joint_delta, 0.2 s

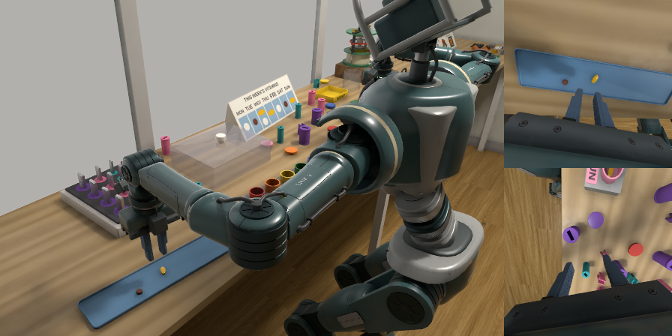R joints 85 97 -74 125 -83 99 -81, 301 -415 152, 0 0 -100, 94 34 0, 54. L joints 90 99 -92 105 -90 88 -3, 320 523 84, 0 -1 -100, -16 -99 1, 21. Torso joints 308. Base. Camera -292 900 685, 58 -65 -50, -74 -67 0

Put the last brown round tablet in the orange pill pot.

R500500499500500500500500 L479499494420499473421500 B500500500
